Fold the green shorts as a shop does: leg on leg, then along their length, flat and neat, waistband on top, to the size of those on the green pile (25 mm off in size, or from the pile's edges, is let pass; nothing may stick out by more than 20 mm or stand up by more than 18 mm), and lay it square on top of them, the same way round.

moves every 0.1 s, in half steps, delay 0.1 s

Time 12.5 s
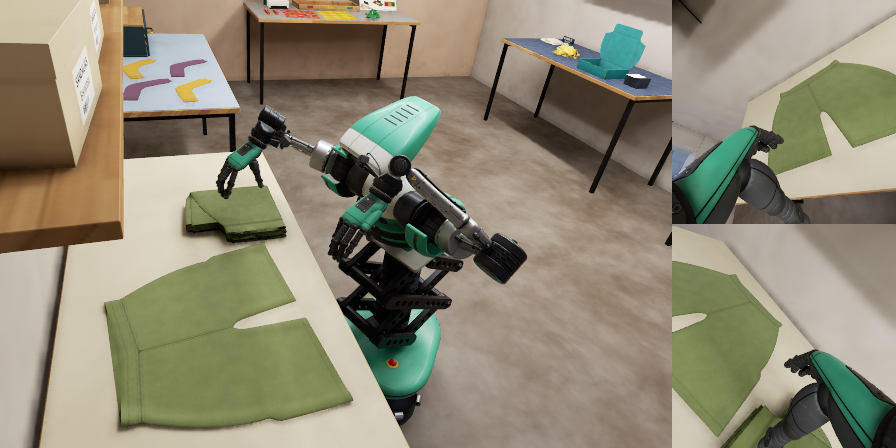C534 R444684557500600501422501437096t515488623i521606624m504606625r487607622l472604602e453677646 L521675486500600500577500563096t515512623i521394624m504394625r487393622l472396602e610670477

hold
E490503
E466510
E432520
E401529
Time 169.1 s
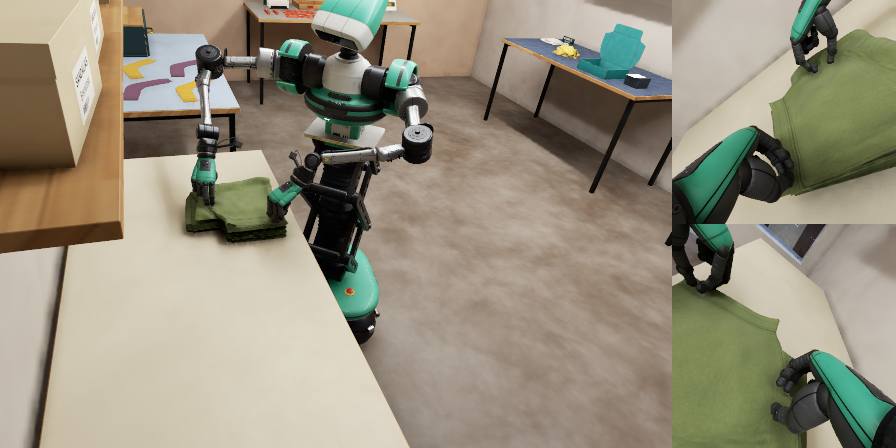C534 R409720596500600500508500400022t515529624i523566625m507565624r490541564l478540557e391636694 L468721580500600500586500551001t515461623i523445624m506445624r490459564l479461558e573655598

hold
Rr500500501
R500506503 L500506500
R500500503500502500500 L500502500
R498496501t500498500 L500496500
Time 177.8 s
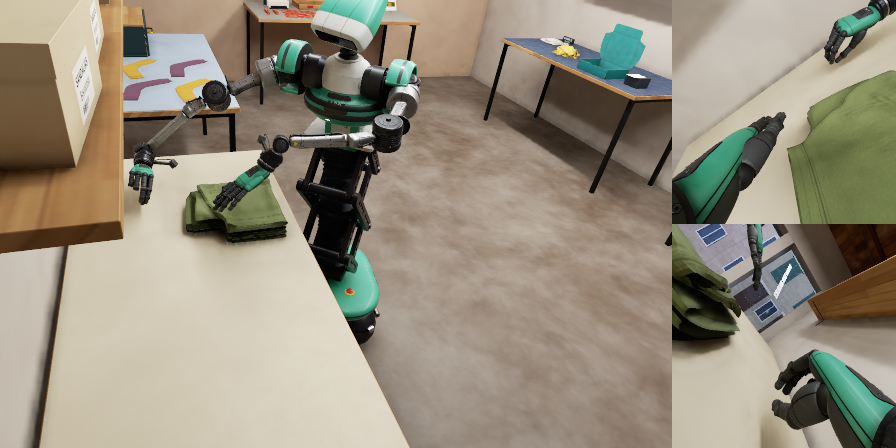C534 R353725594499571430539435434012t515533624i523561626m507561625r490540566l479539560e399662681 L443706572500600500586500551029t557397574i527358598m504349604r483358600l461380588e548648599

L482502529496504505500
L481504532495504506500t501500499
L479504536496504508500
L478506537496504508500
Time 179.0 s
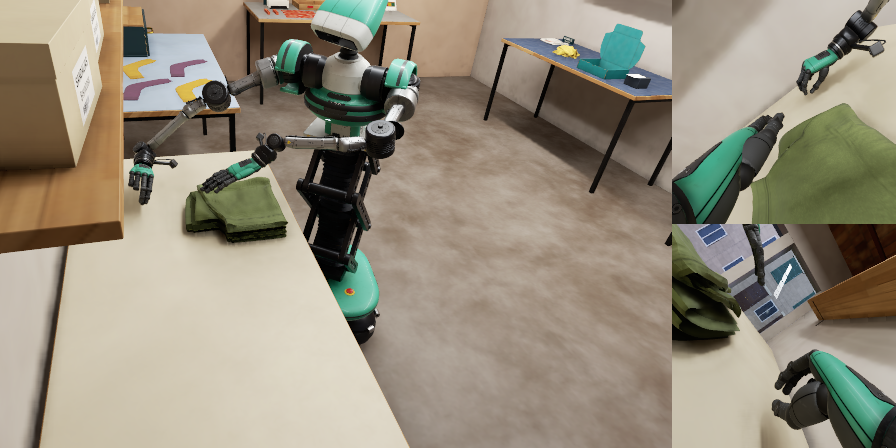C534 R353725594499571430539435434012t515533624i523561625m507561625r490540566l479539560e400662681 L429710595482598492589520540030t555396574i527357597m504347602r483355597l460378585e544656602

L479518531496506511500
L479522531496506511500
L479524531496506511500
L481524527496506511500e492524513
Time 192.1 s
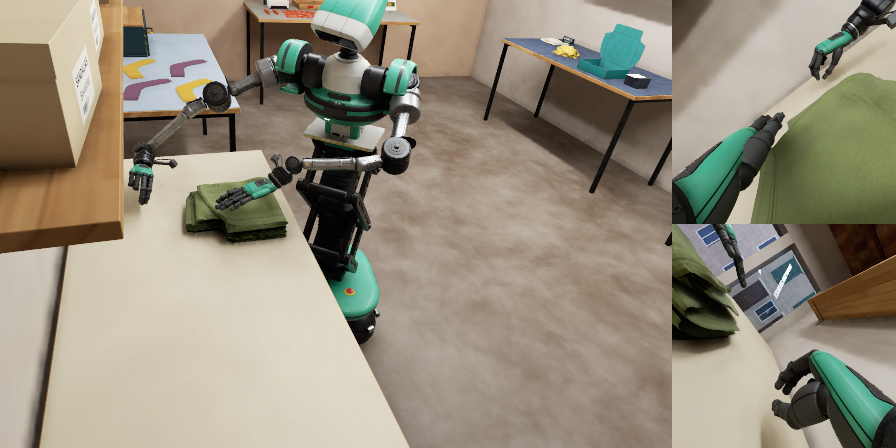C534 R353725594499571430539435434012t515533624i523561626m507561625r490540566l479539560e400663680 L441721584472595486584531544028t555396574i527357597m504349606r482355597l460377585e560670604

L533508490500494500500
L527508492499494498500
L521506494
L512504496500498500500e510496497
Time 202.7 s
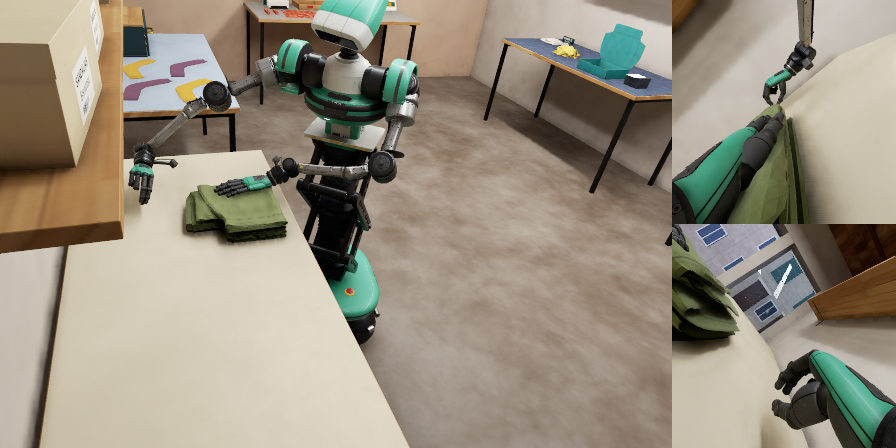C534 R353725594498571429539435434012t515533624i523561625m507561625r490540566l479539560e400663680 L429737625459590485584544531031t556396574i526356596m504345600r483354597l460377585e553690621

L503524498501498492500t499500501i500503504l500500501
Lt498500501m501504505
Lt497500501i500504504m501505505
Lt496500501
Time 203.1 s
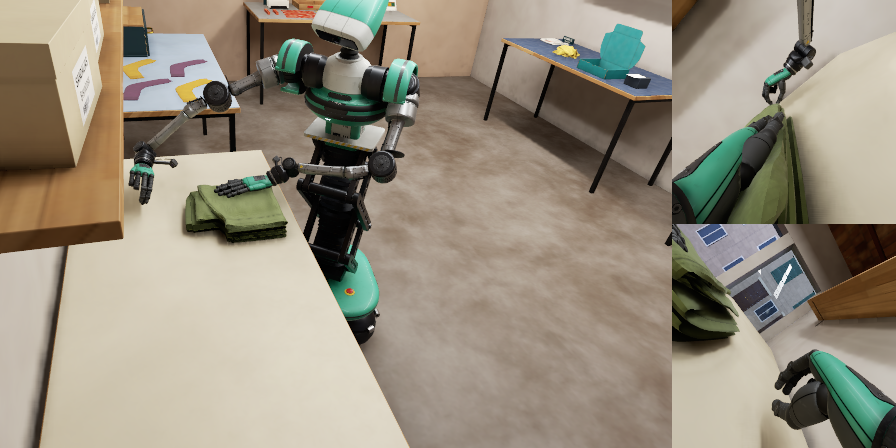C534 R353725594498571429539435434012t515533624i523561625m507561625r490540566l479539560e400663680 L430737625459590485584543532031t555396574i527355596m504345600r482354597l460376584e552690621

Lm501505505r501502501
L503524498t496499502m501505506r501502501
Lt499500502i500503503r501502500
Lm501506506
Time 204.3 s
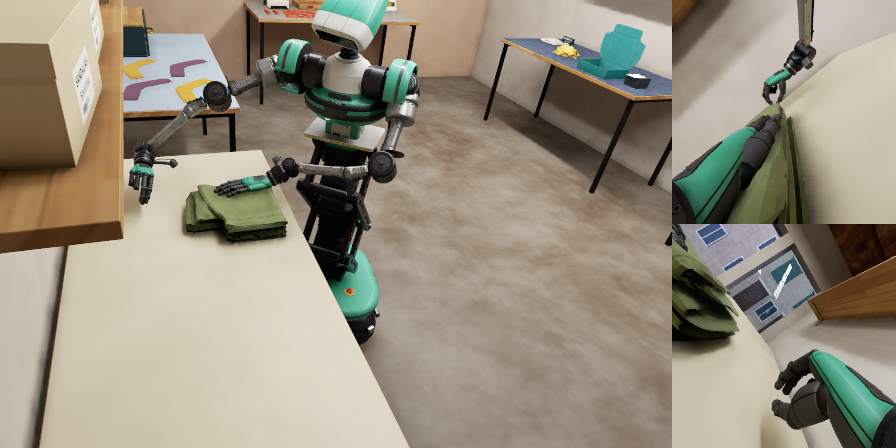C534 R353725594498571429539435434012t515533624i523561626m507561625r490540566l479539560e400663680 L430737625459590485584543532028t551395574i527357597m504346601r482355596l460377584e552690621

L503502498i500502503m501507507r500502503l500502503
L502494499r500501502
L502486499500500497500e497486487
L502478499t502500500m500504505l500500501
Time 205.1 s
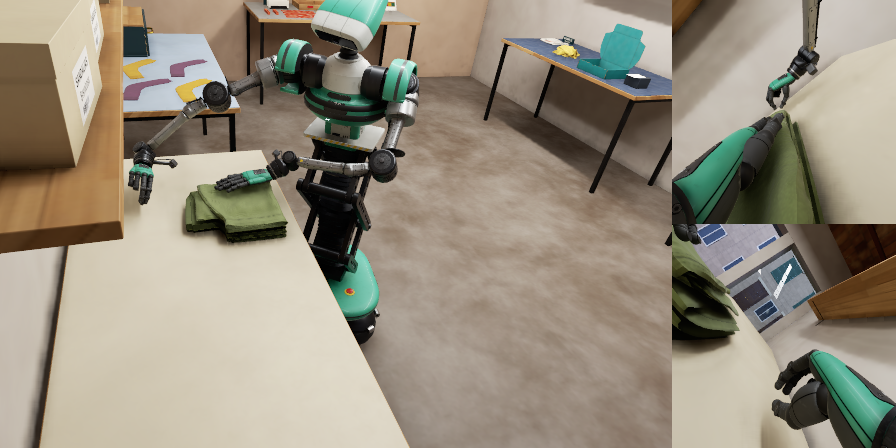C534 R353725594499571430539435434012t515533624i523561625m507561625r490540566l479539560e400663680 L430731625460591485585542532026t554396575i527358599m505352608r483356599l460379587e553686618

L513464498502498496500
L518466497502498496500m500498498
L520468497502498496500t499500500e510480480
L518472497502498496500
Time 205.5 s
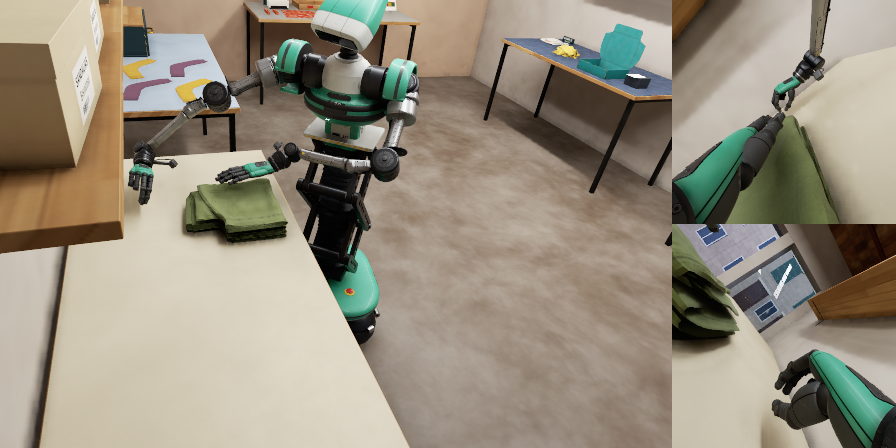C534 R353725594499571430539435434012t515533624i523561625m507561625r490540566l479539560e400663680 L432723624462591486585540533030t556396575i527357597m505347603r483356597l460377585e554683615

L513478498502500496500
L507486500500500497500
hold
hold
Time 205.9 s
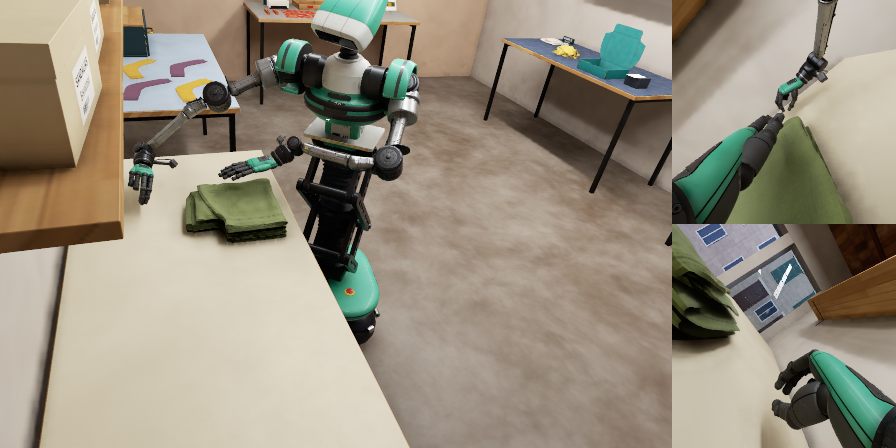C534 R353725594499571430539435434012t515533624i523561626m507561625r490540566l479539560e400663680 L436718623465593486586537534030t555396574i527357597m504347602r483356597l460377585e556680612

R500498500t500499500i500501500
R500494500t500498500i500502500m500502500 L504494495
R500488503t500497500i500503500m500503500 L509488488500498500500
R501486504500498500500t500497500i500503500m500503500 L512484483502496499500
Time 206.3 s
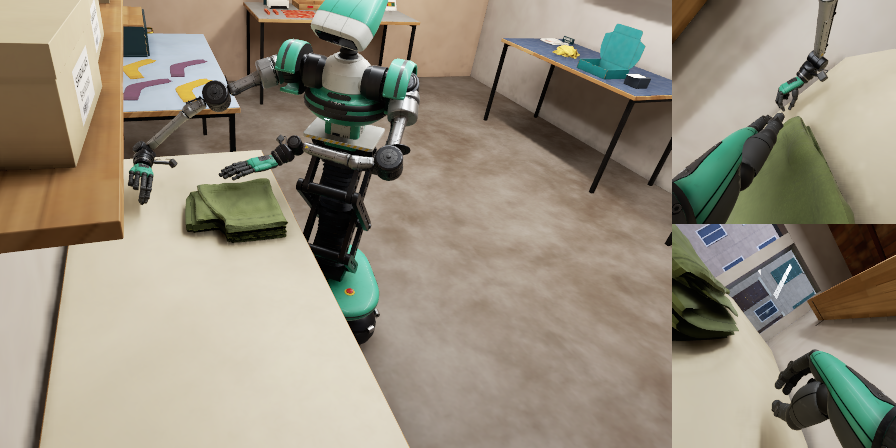C534 R353724594499571429539435434015t515532624i523562625m507562625r490540566l479539560e400662681 L436717623465593486586537534030t555396574i527357597m504347602r483356597l460377585e556680611

R501484504 L515484481502496499500
R501482504t500496500i500504500m500504500 L517480479500496497500
R499480506502500499500t500498500i500502500m500502500 L519478478500496497500
R499478506t500494500i500505500m500506500 L522478476502494499500
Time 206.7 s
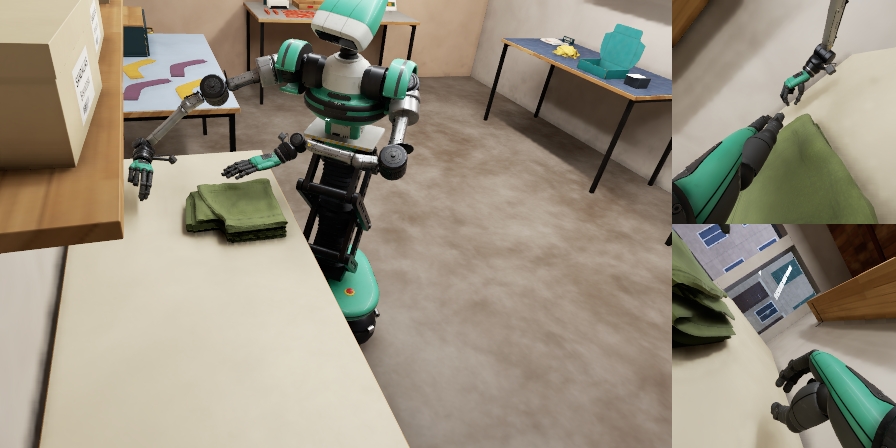C534 R353721595499571430539435434022t515528624i523566625m507565625r490540566l479539560e397658684 L440713618467593486586536537030t555396574i527357597m504347602r483356597l460377585e559678609

R499476506t500498500i500502500m500502500 L523478475502494499500
R499474506500498500500t500493500i500507500m500507500 L525476471500494497500
R499474506t500498500i500502500m500502500 L527474469500494497500e521480484
R500474507500498497500t500493500i500506500m500506500 L529476465500494497500e526478485
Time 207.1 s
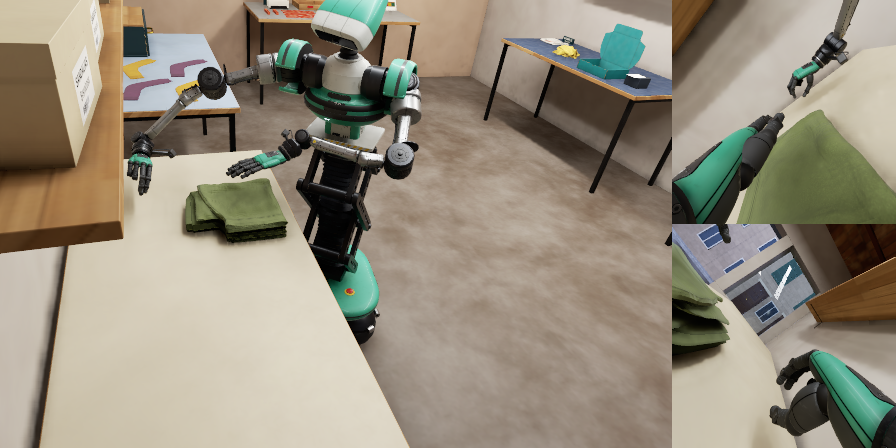C534 R353716596500571430539436434032t515523624i524571626m507571625r490540566l479539560e394653688 L445708612469594485584535541030t555396574i527357597m504347602r483356597l460377585e563675607

R499474508t500498500i500501500m500501500 L529476465502494499500e526480488
R498470507t500493500i500507500m500507500 L531476464502492499500e527482489
R499472508t500498500i500502500m500502500 L534478462502492499500e528484491
R499470508500498497500t500493500i500507500m500507500 L535480461500492497500e531482491
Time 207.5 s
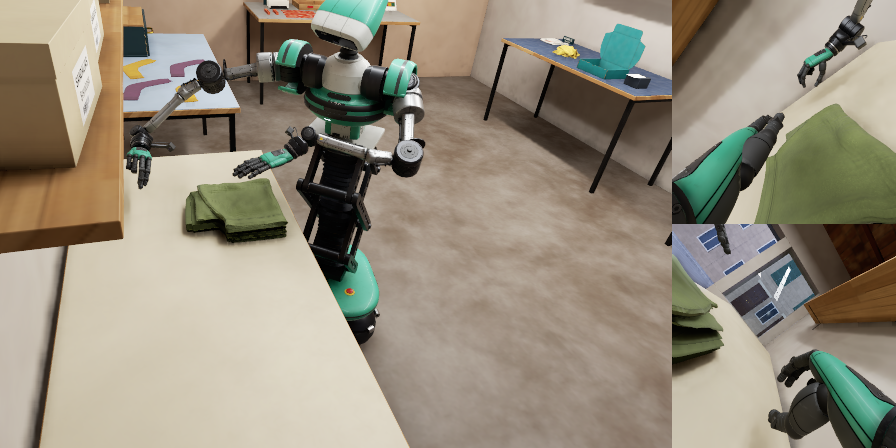C534 R353711597501572430539435434040t515519624i524574626m507574625r490540566l479539560e393649691 L450704606471594484583533545030t555396574i527357597m504347602r483356597l460377585e569671604

R500470510t500498500i500501500m499501500 L535480461500492497500
R500470510t500493500i500506500m499506500 L536480458500490497500
R500472510500498500500t500498500i500501500m500501500 L537482459502490499500
R498472511499498498500t500493500i500507500m500507500 L538482458502492499500
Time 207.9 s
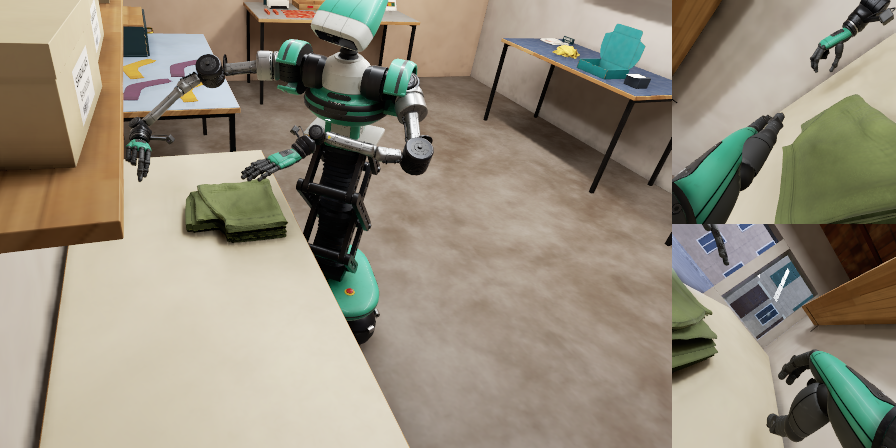C534 R353704599503572430539435435052t515513625i524580626m506581625r490540566l479539560e391644696 L459699595474595483580532551030t555396574i527357597m504347602r483356597l460377585e576668603

R500472510t500499500i500502500m500502500 L538484458502492499500
R500474510500498497500t500493500i500507500m500507500 L538484458500490497500
R498474511t501498500i500502500m500502500 L540484460500490497500e532478499
R498474511499498498500t501493500i500507500m500507500 L538486461502492499500e532478499
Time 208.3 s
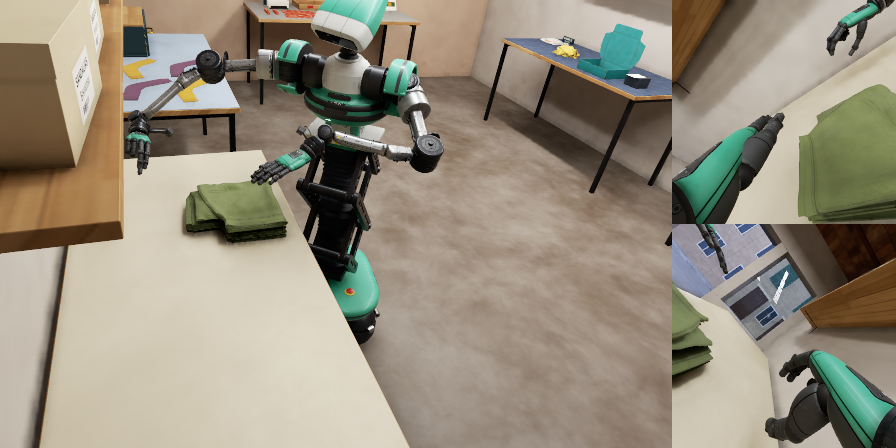C534 R352698602505571430538434435063t514508625i524586626m506586625r490540566l479539560e391642700 L467696586476595482577530557030t555396574i527357597m504347602r483356597l460377585e583665603

R498476511t500497500i500503500m500503500 L537488462502492499500
R500478510499498498500t500492500i500508500m500507500 L537490462502492499500
R499478508t500497500i500503500m500503500 L535488463502492499500
R499478508499500498500t500492500i500507500m500507500 L532492466500492497500
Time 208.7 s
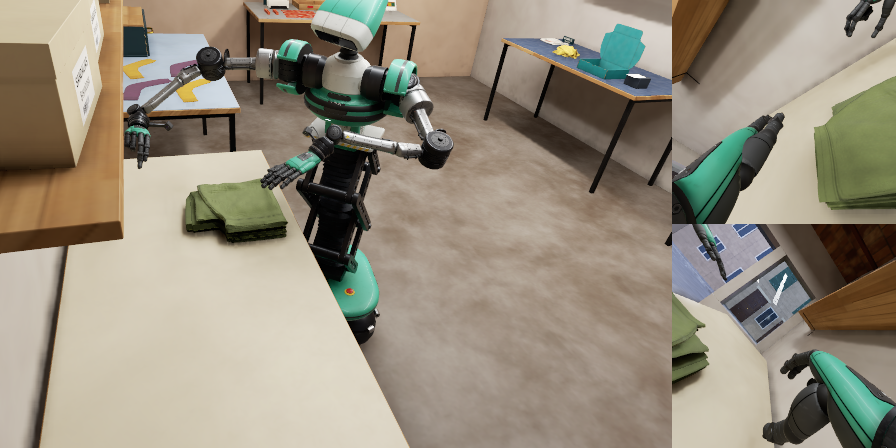C534 R352694604506571430539433436073t515503625i524591626m506591625r490540566l479539560e390640704 L475694579477596482574529561030t555396574i527357597m504347602r483356597l460377585e590661603

R500482510t500497500i500503500m500504500 L529492468499494498500
R499484508499498498500t500492500i500508500m500508500 L528494471500494500500
R499484508t500497500i500503500m500504500 L526494475502494499500
R499486506t500492499i500507499m500508500 L523496477502494499500
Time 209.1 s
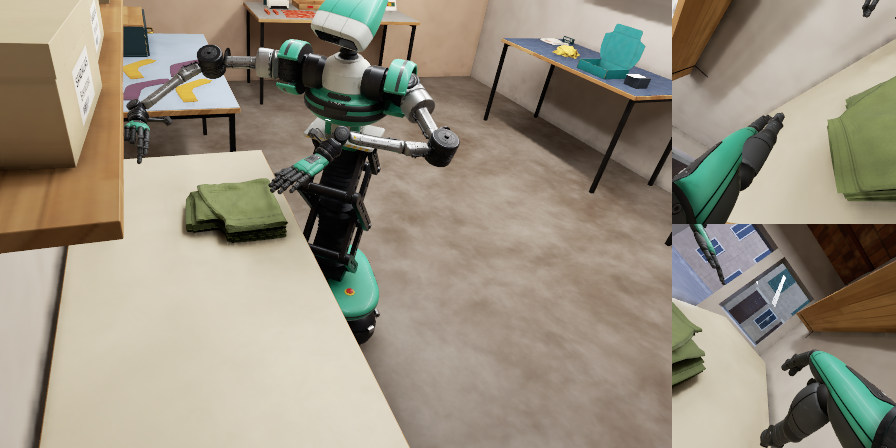C534 R352689606507570429538432437090t515494625i524600626m506599625r490540566l479539560e390639706 L482692571479596481570528565030t555396574i527357597m504347602r483356597l460377585e594659604

R499488506499500498500i500504499m500506500 L520496480500496500500
Rt500495499i500507498m500505500 L512498489
R501498502
L500500500
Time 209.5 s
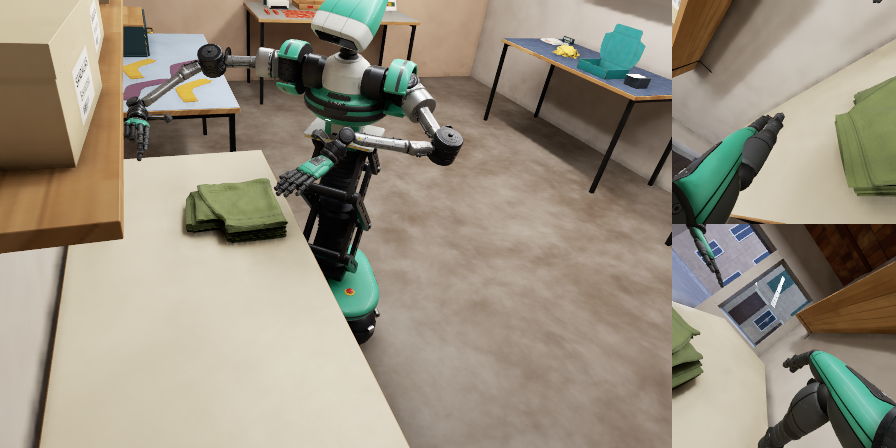C534 R352687607508570429538432437096t515488623i524605625m506606625r490540566l479539560e390638708 L485691568480596481569528567030t555396574i527357597m504347602r483356597l460377585e597658604

hold
L500500500
R500500497
R503502488500504500500
R506502475501508502500
R511504464500512503500
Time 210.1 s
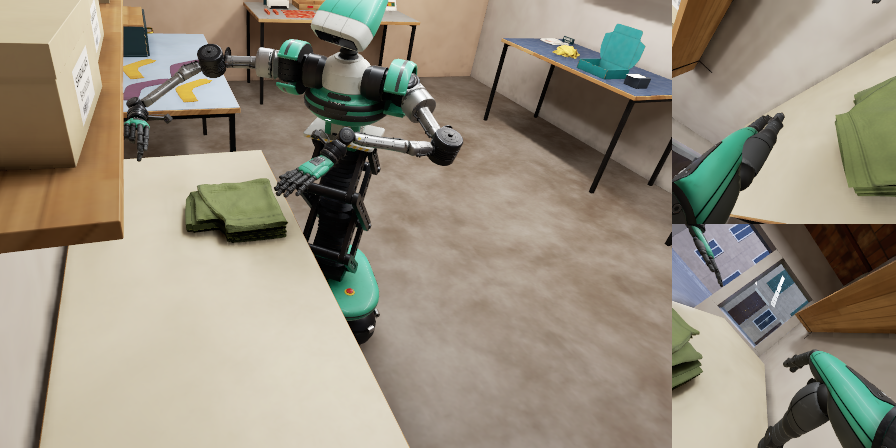C534 R352688605507570429537432437096t515488623i524606624m506606625r490540566l479539560e390638708 L485691568480596481569528567030t555396574i527357597m504347602r483356597l460377585e597658604

R516504452500514503500
R522508446502518503500
R526510442505520504500
R535516443508522504500
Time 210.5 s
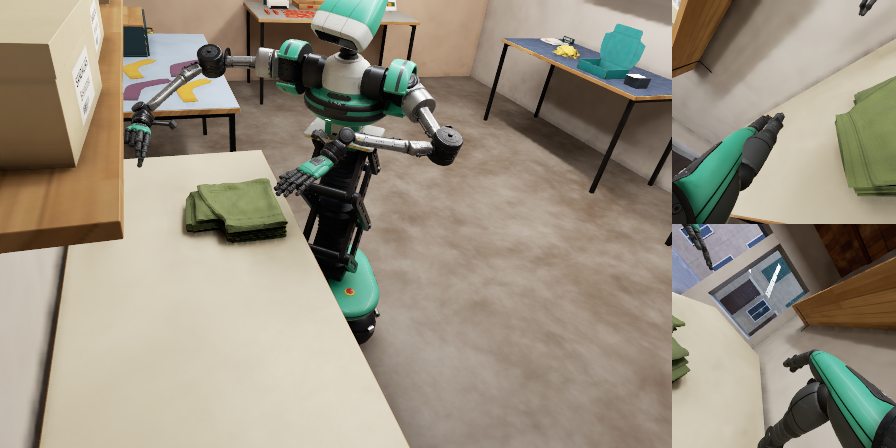C534 R355689596498571429532433433096t515488623i524606624m506606625r490540566l479539560e390638706 L485691568480596481569528567030t555396574i527357597m504347602r483356597l460377585e597658604

R544518446511524504500
R553522454515524503500
R562526463521520504500
R569528475526518505500
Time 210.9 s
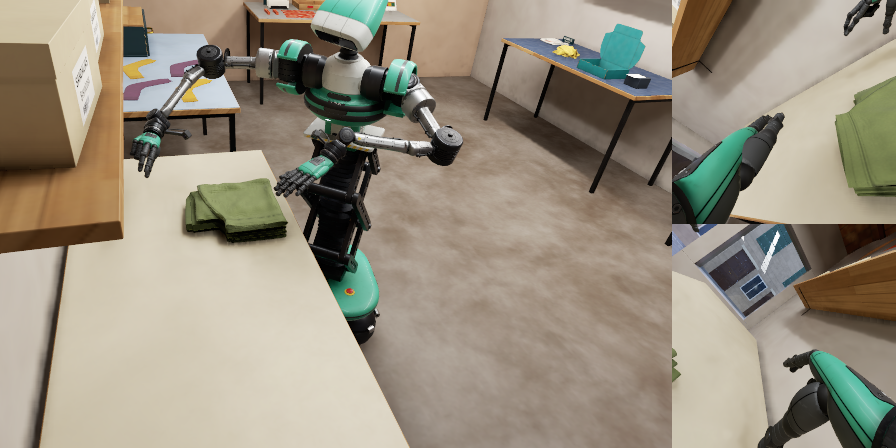C534 R364694584485576437521440423096t515488623i524606624m506606625r490540566l479539560e390638705 L485691568480596481569528567030t555396574i527357597m504347602r483356597l460377585e597658604

R576528487529516505500
R581530501532512506500e501506494
R582528513535508506500e501508494
R579526525536506508500
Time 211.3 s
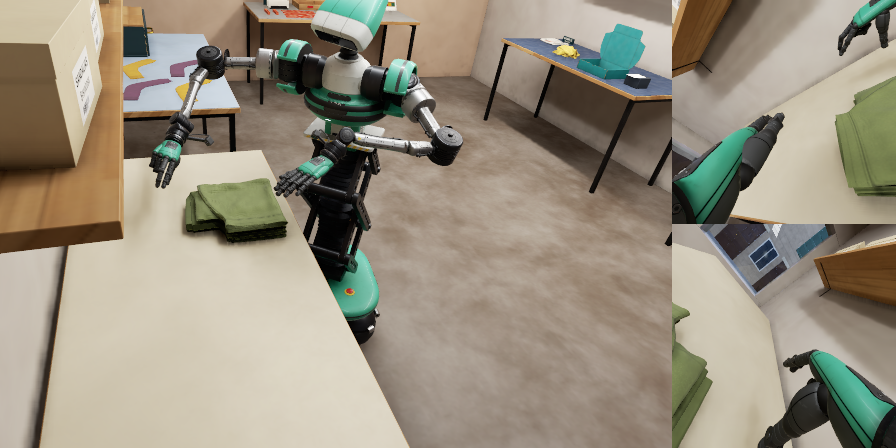C534 R379700582476587457513459410096t515488623i524606624m506606625r490540566l479539560e390639703 L485691568480596481569528567030t555396574i527357597m504347602r483356597l460377585e597658604

R575522533534502509500
R568516536532500509500
R559512538528498507500e501504494
R549508535525496506500e500506497
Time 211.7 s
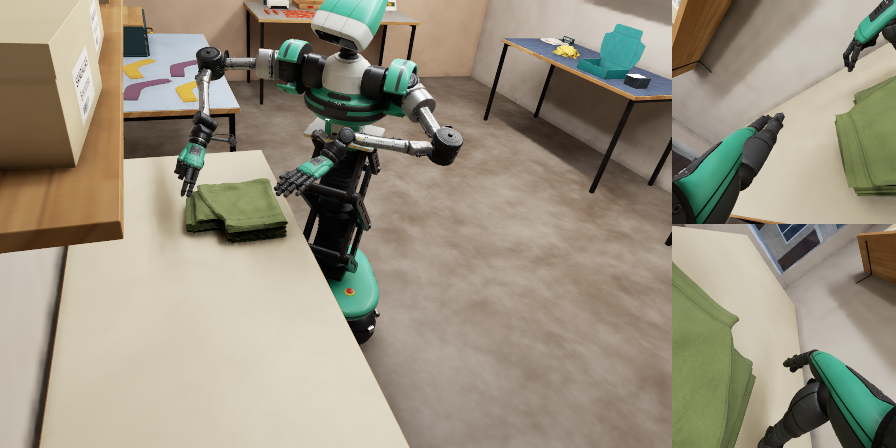C534 R396706589470593481513484402096t515488623i524606624m506606625r490540566l479539560e390639701 L485691568480596481569528567030t555396574i527357597m504347602r483356597l460377585e597658605

R536506531521496504500
R525502519512498503500
R513502510507500502500
R504500505
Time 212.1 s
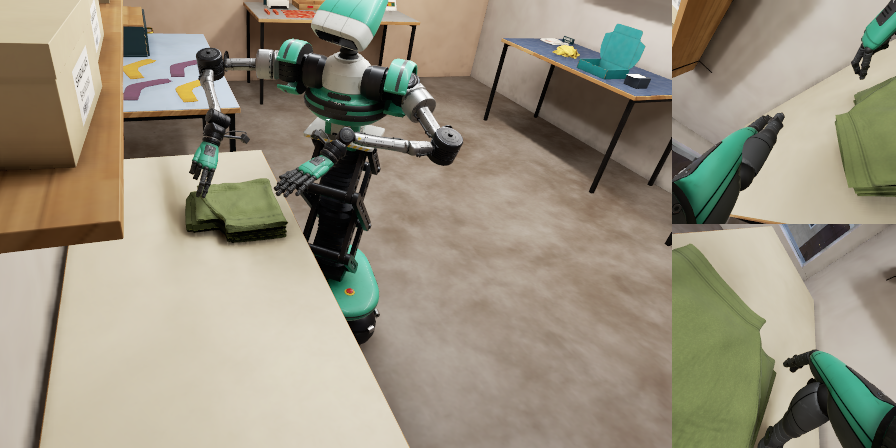C534 R404707596467594493515498401096t515488623i524606624m506606625r490540566l479539560e390640701 L485691568480596481569528567030t555396574i527357597m504347602r483356597l460377585e597658605

hold
hold
L498504514500504500500
L497510530500508500500
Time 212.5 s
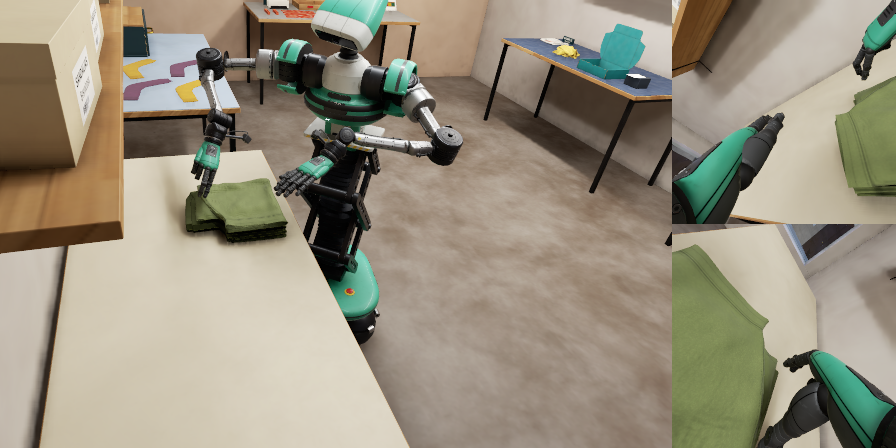C534 R405707597466594495515500401096t515488623i524606624m506606625r490540566l479539560e390640701 L485691568480596481569528567030t555396574i527357597m504347602r483356597l460377585e597658605

R500500500 L497512540500512500500
L497514542500514500500e508498504
R500500500 L497516545502514499500
R497500500 L496516548502516499500
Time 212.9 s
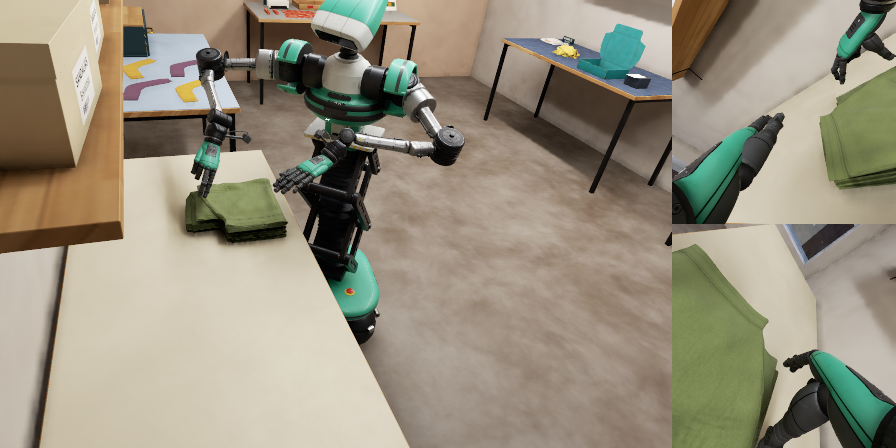C534 R405707597466594495515500401096t515488623i524606624m506606625r490540566l479539560e390640700 L484695577479596483575528560030t555396574i527357597m504347602r483356597l460377585e599658606

R497502500 L494518552500518500500
L494522555500518500500
R500502500 L494522555502518499500
R499502498 L494522555502518499500
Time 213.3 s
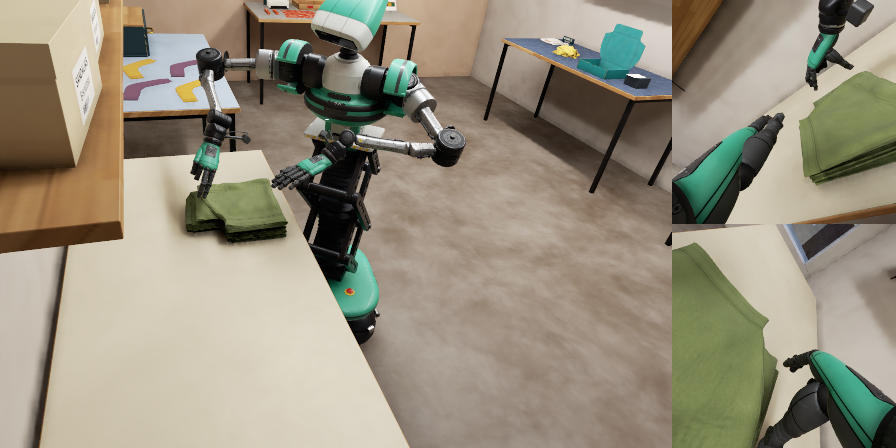C534 R404707597466594495515500401096t515488623i524606624m506606625r490540566l479539560e390640700 L483699588477596486582527550030t555396574i527357597m504347602r483356597l460377585e600660607

L494524555502518499500
R498504501 L492524556500520500500
R498504501500498500500 L491524554500520500500
R497504500 L490524553502520499500e494506499
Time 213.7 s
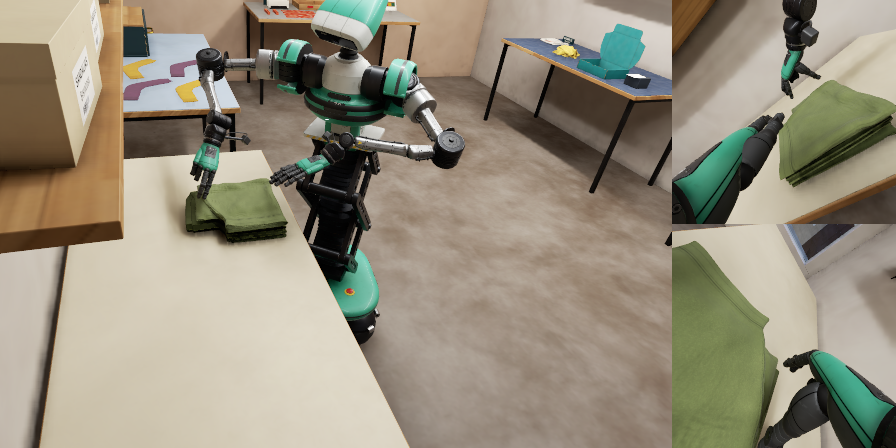C534 R404708596466594495515500401096t515488623i524606624m506606625r490540566l479539560e390640700 L482703599476596489588527540030t555396574i527357597m504347602r483356597l460377585e601662608

R499504498 L489526548502518499500e490504497
R500506500 L488526547500518500500
R500506500 L487528545499518498500
R500506500 L485528547502520499500
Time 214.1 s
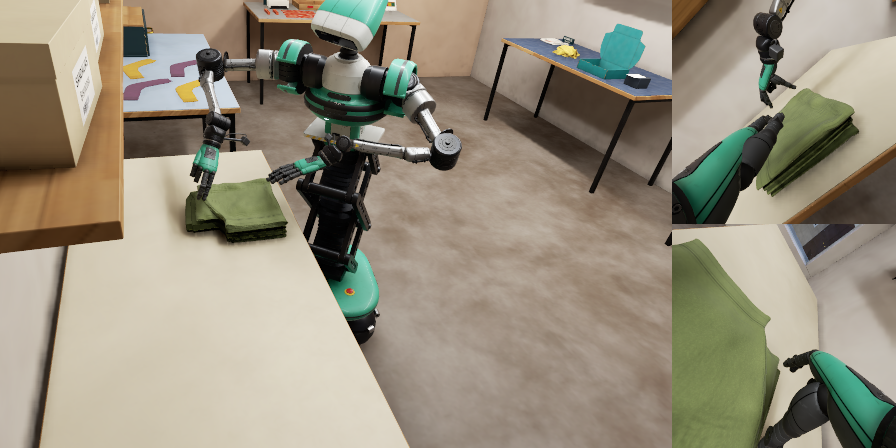C534 R404709596466594494516500401096t515488623i524606624m506606625r490540566l479539560e391640700 L479709611475597493593526525030t555396574i527357597m504347602r483356597l460377585e599664608

R499506498 L484528545502520499500
R499506498 L484526542500520500500
R500508500 L486526541500518500500
R500508500 L488526537502516499500
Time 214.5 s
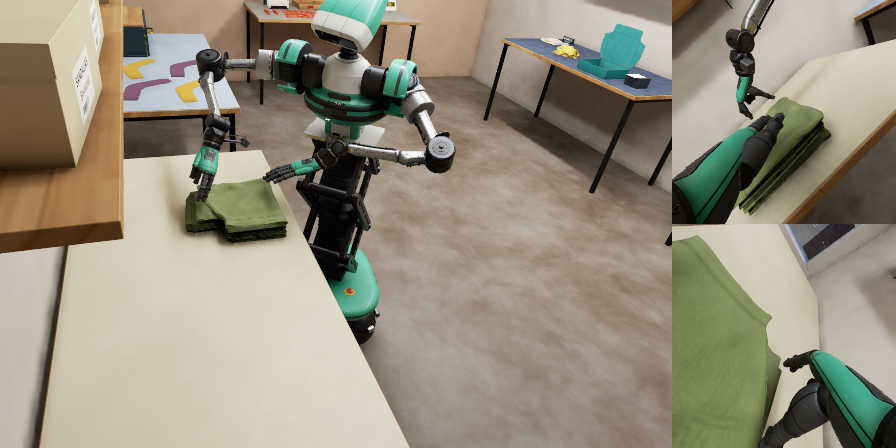C534 R403711596466594494516500401096t515488623i524606624m506606625r490540566l479539560e391641700 L476715620475597496596525513030t555396574i527357597m504347602r483356597l460377585e595667608

R500508500 L489526528500514497500
R500508500 L490526523500512500500
R498508501 L493524518500508500500
R498508501 L497524512
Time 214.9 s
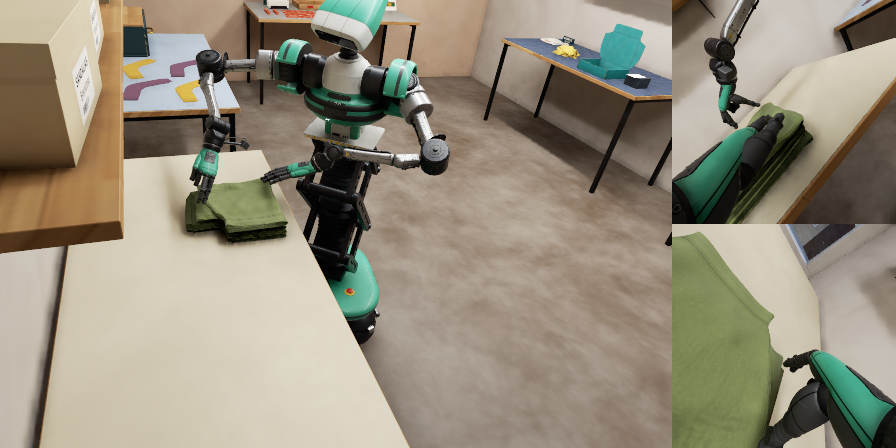C534 R403713596466594494516500401096t515488623i524606624m506606625r490540566l479539560e391641699 L474721627476597499597524502030t555396574i527357597m504347602r483356597l460377585e592669608

R500510500 L499522506
R500512500 L500522503
R500512500 L501520502
R500512500 L500520503502500499500
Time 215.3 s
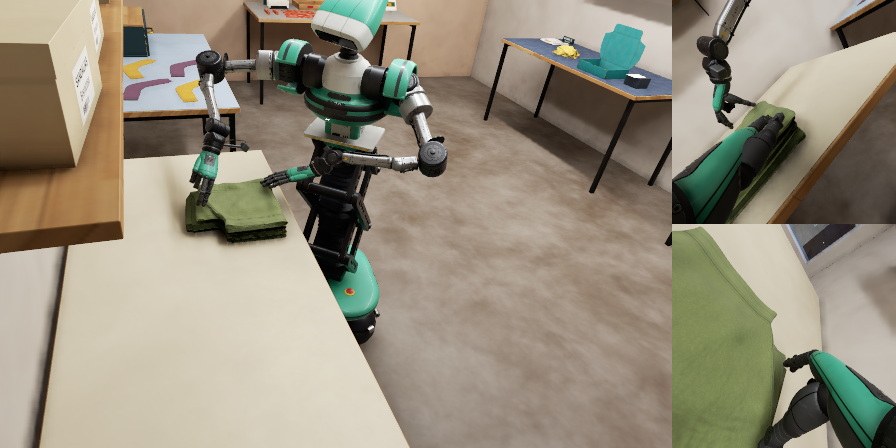C534 R403715596466594494516500401096t515488623i524606624m506606625r490540566l479539560e391642699 L473726628476597500597524501030t555396574i527357597m504347602r483356597l460377585e591672609

R500512500 L500518500
R500514500 L500516500499500498500
R500514500 L501516502
R500512500 L501516502
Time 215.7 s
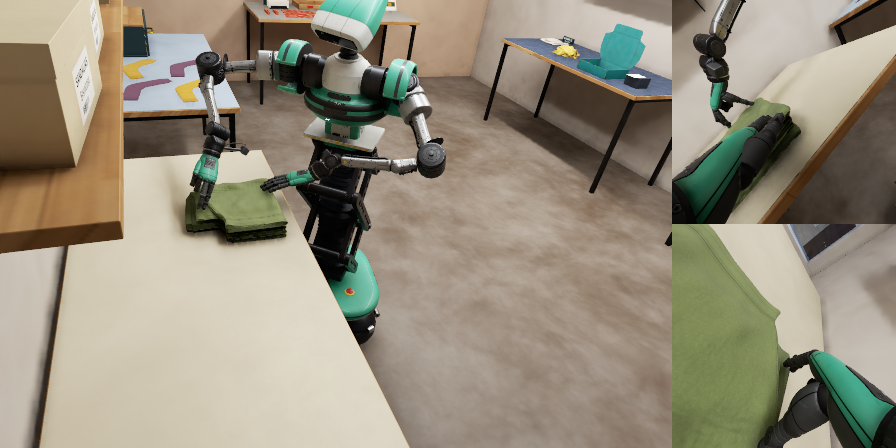C534 R403718596466594494516500401096t515488623i524606624m506606625r490540566l479539560e391643698 L473730628477597500597523501030t555396574i527357597m504347602r483356597l460377585e590673609

R500510500 L500514500
R501510502 L500512500
R500510500 L500512500500500497500
R500508500 L500512500
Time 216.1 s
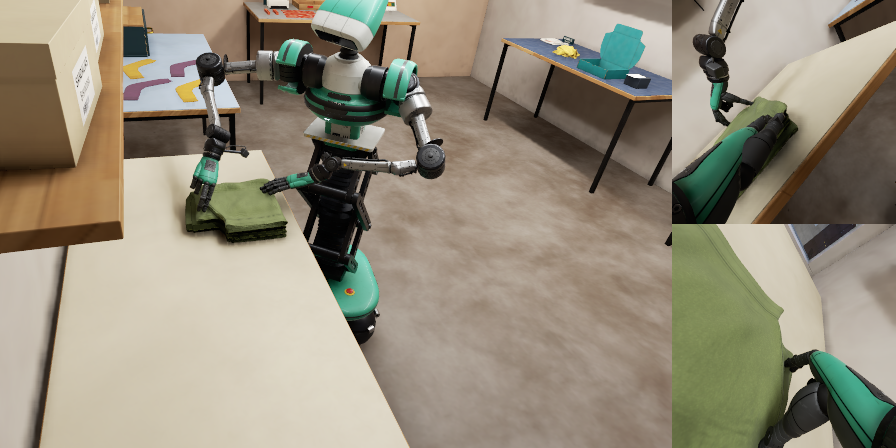C534 R403720596466594494516500401096t514488623i524606624m506606625r490540566l479539560e391643697 L473732628476597500597524501031t555396574i527356596m504345600r482355597l460377585e590675610

R498506501 L500512500i500501501m501503503
R498506501t502501500 Li500501502m501504504
Lm501504505r500501502
Rt503501501 Li500502503m501505506
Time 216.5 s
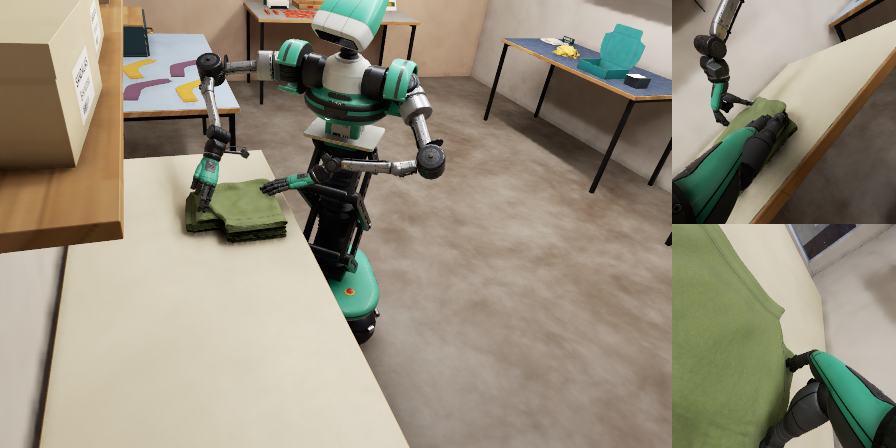C534 R403721596466594494516500401096t513487623i523606624m506606625r490540566l479539560e391644697 L473733629475597499597525501032t555396574i527355595m504344599r482354596l460377585e590675611

Ri501500500 Lm501505507r500502503
Lm501506507
Rt504501500 L501512502501500492500i500502503m501506507e487492490
R497506500 L503514500502500489500m501507507e483490488
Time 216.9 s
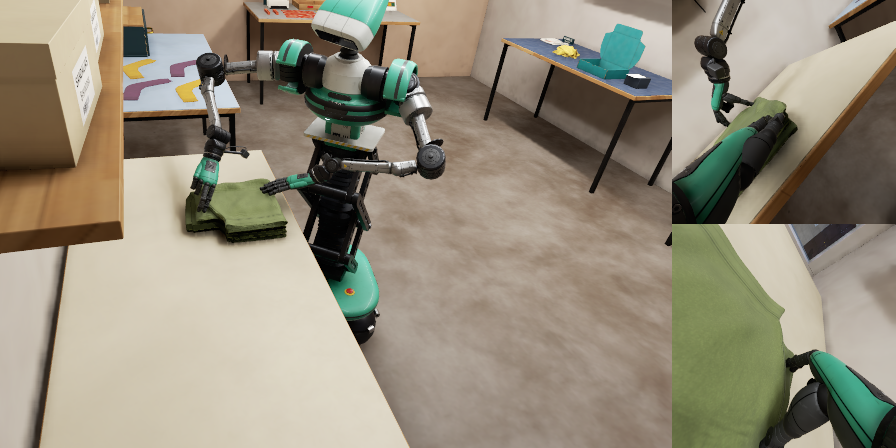C534 R403721596466594494516500401096t514488623i523606624m506606625r490540566l479539560e391644697 L473733629475597499597525501031t555396574i527356596m504345600r482354597l460377585e590676611

L502516499500500487500i500503503
R497506500t504501500i501500500 L502518499500500487500m502508509r501503503
hold
R494506499t504499499 Lm502509510r501503504l500501501
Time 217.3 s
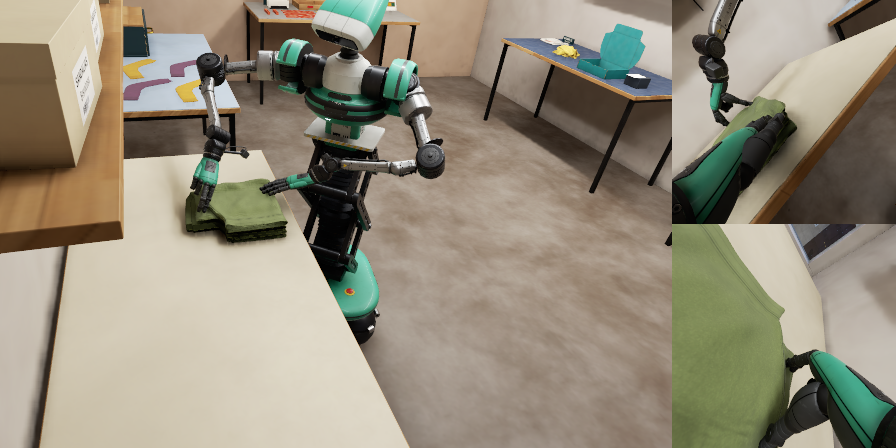C534 R403721596466594494516500401096t515488622i524606624m506606625r490540566l479539560e391644697 L473733629476597499597524501032t555396574i527355595m504344598r482354596l460377585e589675610

R492506499t503496499 Li500504504m502510511r501504504
R490506497t503496499 Lm502511512r501504505
R488506497 Li500504505m502511512
R488506497t502498499 Lm502512512r500504505
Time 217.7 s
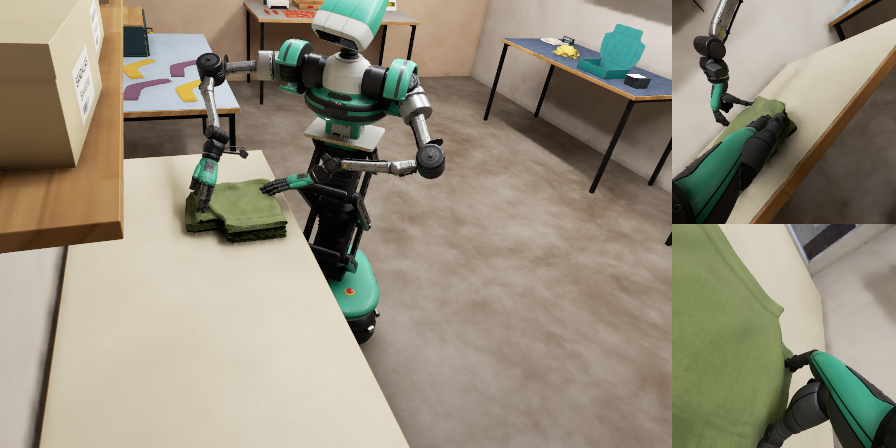C534 R402721595466594494516500401096t517485621i524605624m506606625r490540566l479539560e391644697 L473733628475597499597525501031t555396574i527356596m504344599r482354596l460377585e590675610

R486506498t501499499 Li500504505m502512513
R486506498t499500500 Lm502512513
R486506498i500501500 L503518500m502513513r501504504
R488504497 Li500504504m502513513
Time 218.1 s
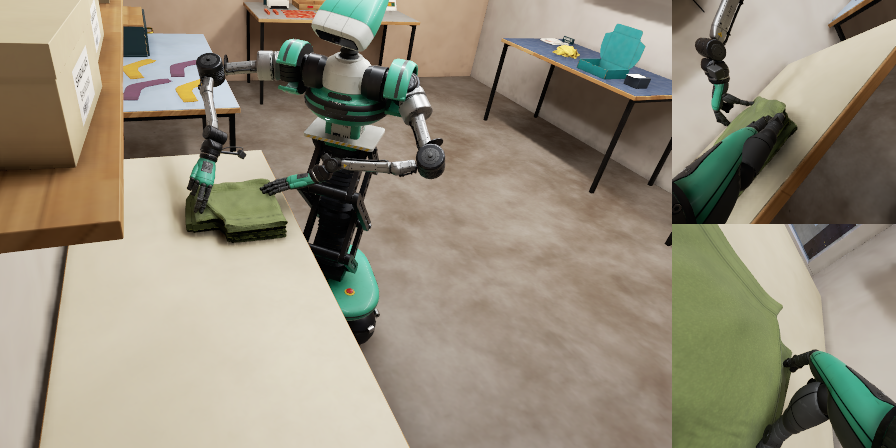C534 R401721595466594494516500401096t518483620i524605624m506606625r490540566l479539560e391644697 L473733628475597499597525501031t555396574i527356596m504345600r482355597l460377585e590675610

R488504497t498501500 Lm503513513r501504504
R488504497t498502500 Li500504504m503513514
R490502497i499500500 Lm503514514
R490502497t498502501
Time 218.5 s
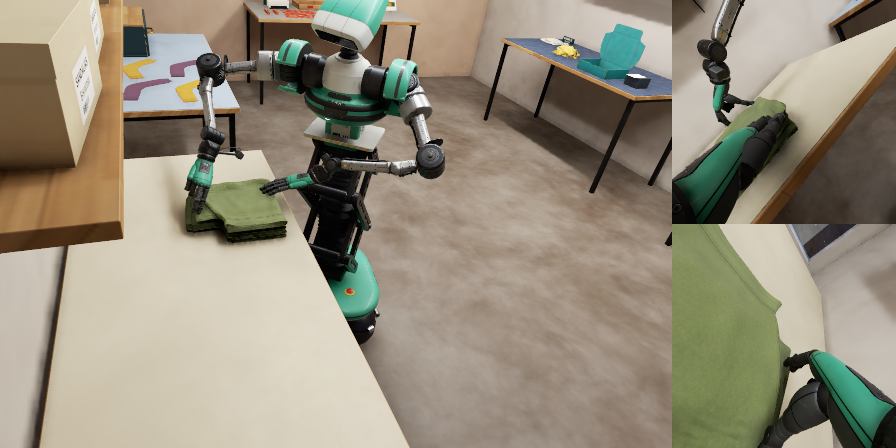C534 R399722594466594495516500401096t516483620i524606624m506606625r490540566l479539560e391644696 L473733628475597499597525501030t555396574i527357597m504345601r483355598l460377585e590675610

R493502498500500500500
R496502498
Rt499501500 Lm503514514
Lm503515514
Li500503503
Rt500501500 Lr500503503
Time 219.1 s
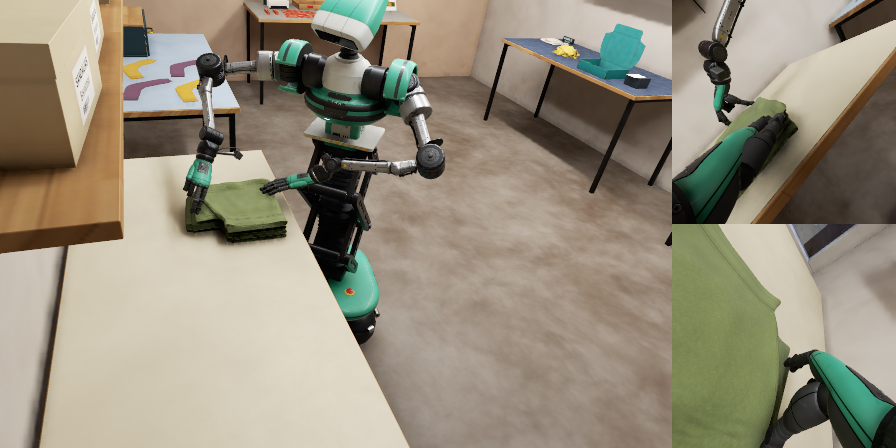C534 R398722594466594495516500401096t514484620i523606624m506606625r490540566l479539560e391644696 L473733628475597499597525501030t555396574i527357597m504346601r483356598l460377585e590675610

hold
Rt501500500 Lm503515514
R496502498 Li500502503
Lm503516514
Lm503516515
hold
